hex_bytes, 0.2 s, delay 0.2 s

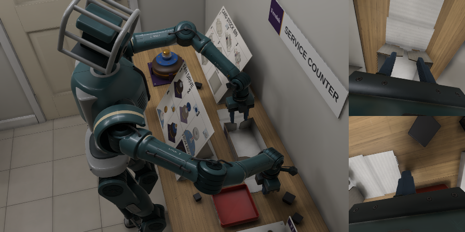R 284 1268 753, 1 100 -1, 20 -1 -98, 0. L 218 1220 1086, 2 100 -6, 98 -1 20, 49. Base. Camera 2153, -4 74 67, 100 5 0

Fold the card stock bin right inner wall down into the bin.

7FD77D812800800800FE6800800800800800800881800800800
